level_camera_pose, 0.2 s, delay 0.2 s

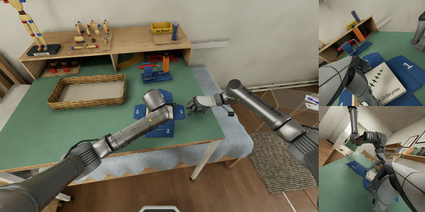R 165 616 479, -50 87 0, -87 -50 0, 0, tips 22 47 87, 19 51 134, 6 48 80, -11 44 71. L 6 623 516, 7 100 3, 0 3 -100, 101, tips 9 10 133, 25 -107 135, 7 -107 135, -12 -108 131. Base. Head 0 49. Camera 642, 0 75 66, 100 0 0
R541654370450587500413450500000t500500500i500500500m500500500r500500500 L501656379507600503500503400101t500500500i500500500m500500500r500500500 B500500500 E500500

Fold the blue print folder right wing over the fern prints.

R541655370450587500413450500000i499500500 L501658379507600503500503400086t500477504i500512502m500506500r500502501
